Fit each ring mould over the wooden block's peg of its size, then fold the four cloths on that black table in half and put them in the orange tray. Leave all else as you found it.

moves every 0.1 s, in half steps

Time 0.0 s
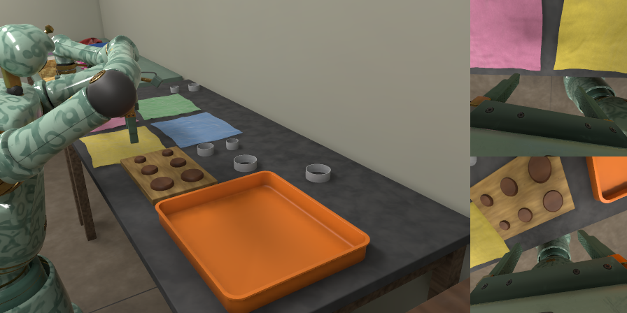C524 R428607530500600500532500405110e440557458 L347620640499600500532500405110e407577600

R499498499
B501498503
L499498499 B504495509
R500500500 L499498499 B507490518
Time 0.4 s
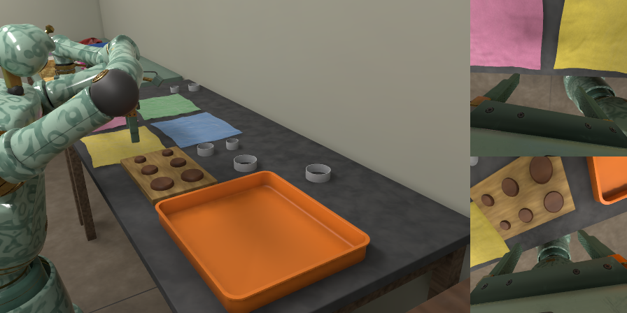C524 R429607531500600500533500406110e442557459 L346620640499600500533500406110e407578600

B511484527
B514480534
B517477540
B519474544
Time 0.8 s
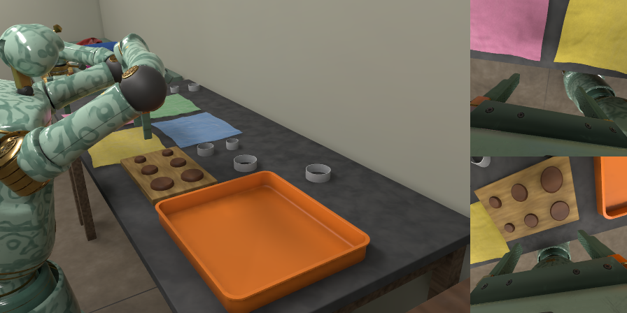C524 R435607537500600500544500410110e454557466 L341620635499600500543500410110e405577603

B520473547
B520472548
B519473546
B519474545
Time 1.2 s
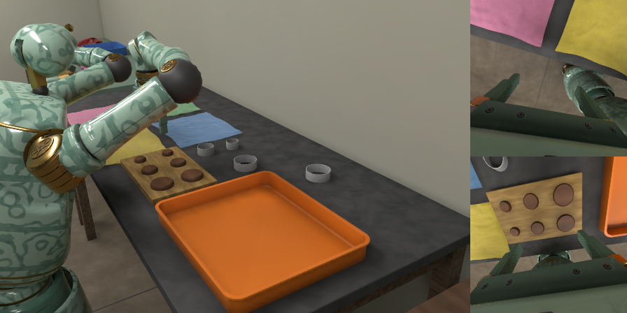C524 R442607545500600500556500417110e471557477 L334620629499600500556500417110e403577606

B517477540
B514480534
B511485526
B508490518
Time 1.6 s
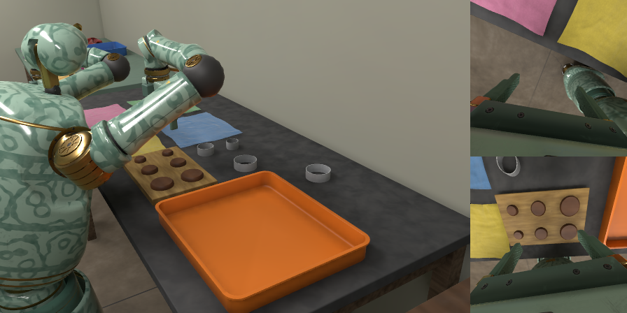C524 R446607551500600500564500423110e482557487 L331620624499600500564500423110e401577608

B504494509
hold
hold
hold
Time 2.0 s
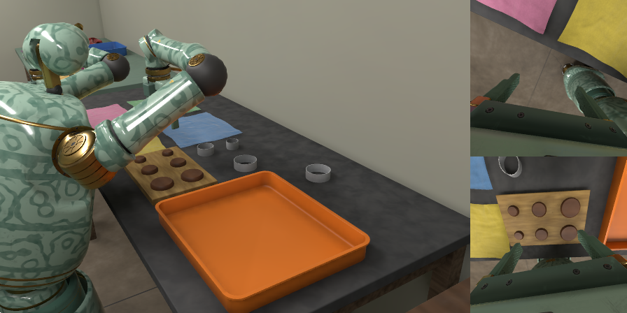C524 R446607551500600500565500424110e484557489 L331620623499600500564500424110e401577608

hold
hold
hold
R507500502500502500485
R517502504
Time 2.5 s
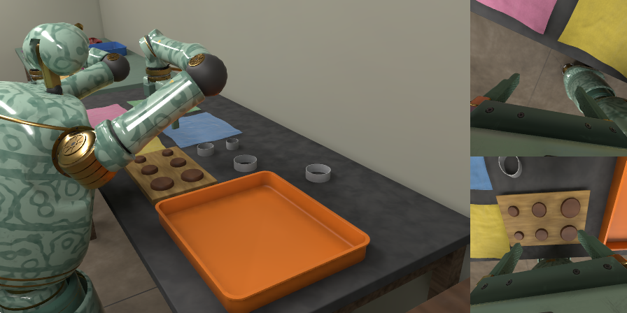C524 R447607551500600500564500423108e484557489 L331620624499600500564500424110e401577608

R529506506500504500500
R542508508500506500500
R556508512500506500500
R567510515500508500500
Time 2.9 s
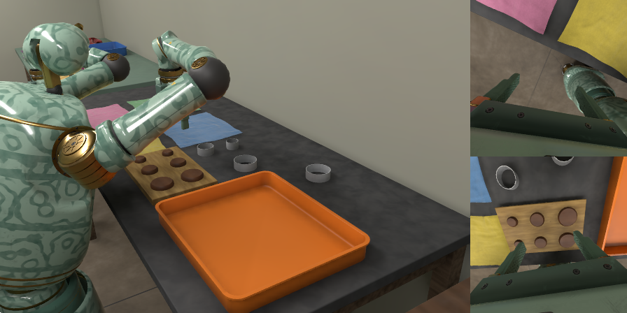C524 R457609553499600500561500421095e486559487 L331620624499600500564500424110e401577608

R575514518500510500500
R581516519501510499500
R584516519501510499500
R584518519500510497500
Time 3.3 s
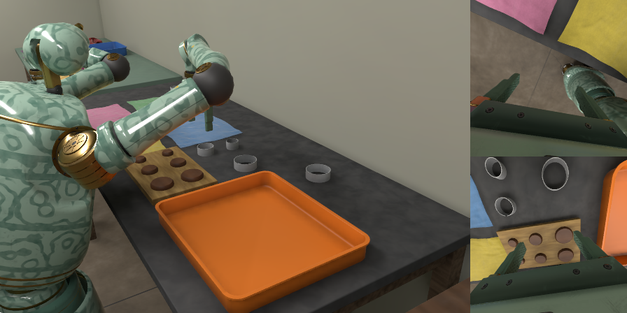C524 R475613558499600500555501416095e488562486 L331620624499600500564500424110e401577608

R582524520499510499500
R580530520500510500500
R577538520501510499500
R567548518501510499500
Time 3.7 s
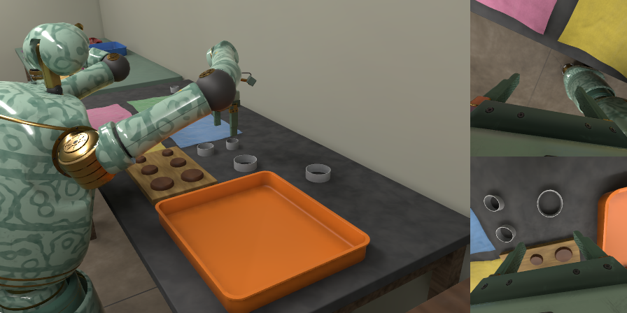C524 R493620562499600500548500413095e489567489 L331620624499600500564500424110e401577608

R550558514501508499500
R535562512
R524556508501502499500
R515546505
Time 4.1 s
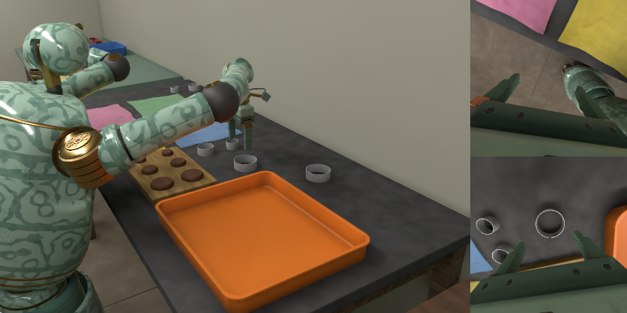C524 R501631564500600500545500411095e490575492 L331620624499600500564500424110e401577608

R510532502499502499500
R506520500
R501508501
hold
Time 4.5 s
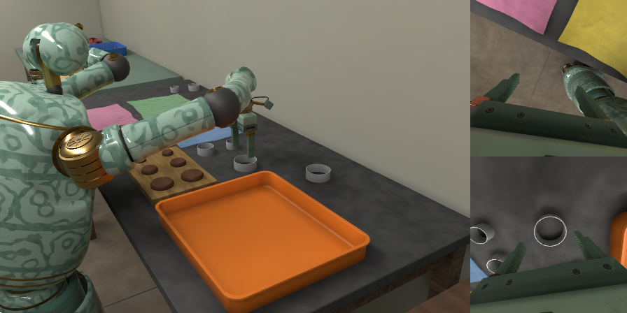C524 R503638565500600499544499410095e491578494 L331620624499600500564500424110e401577608

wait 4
R499496499
hold
R499498499
hold
hold
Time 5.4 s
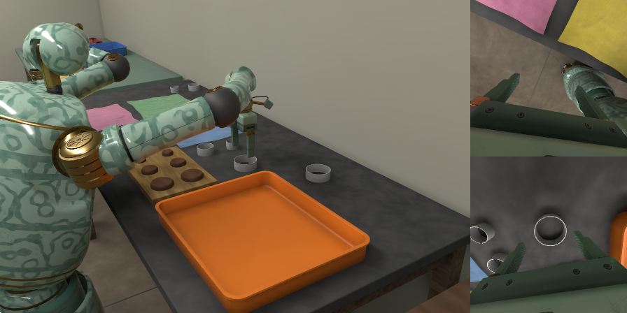C524 R503638565500600499544499410095e491577493 L331620624499600500564500424110e401578608

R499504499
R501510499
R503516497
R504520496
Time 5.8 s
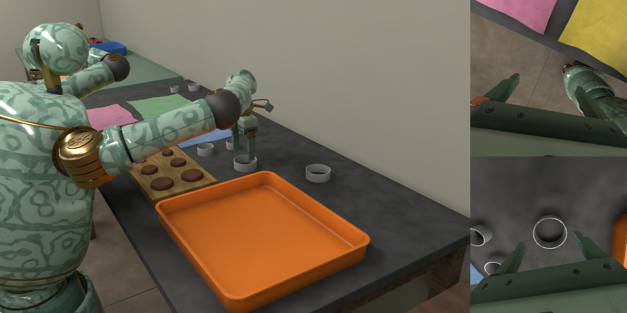C524 R504640565500600499544499410095e491579493 L331620624499600500564500424110e401577608

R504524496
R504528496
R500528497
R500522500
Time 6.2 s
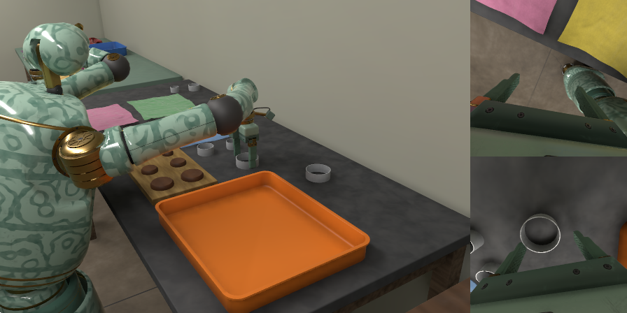C524 R504647564500600499544499410095e492582493 L331620624499600500564500424110e401577608

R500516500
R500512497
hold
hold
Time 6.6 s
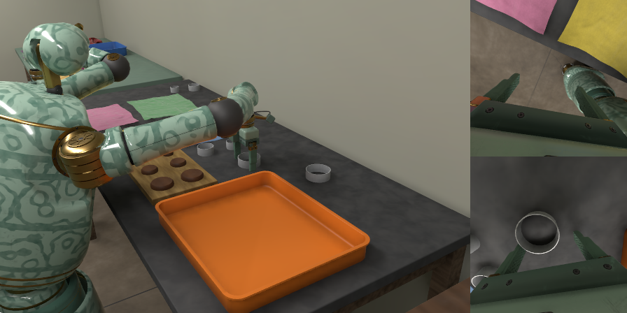C524 R505649564500600499544499410095e492584493 L331620624499600500564500424110e401577608

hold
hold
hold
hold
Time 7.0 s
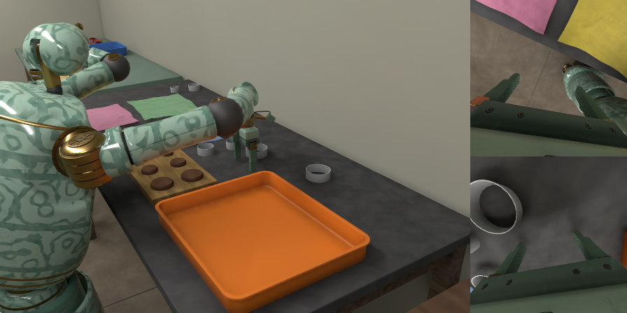C524 R505649564500600499544499410095e492584493 L331620624499600500564500424110e401577608

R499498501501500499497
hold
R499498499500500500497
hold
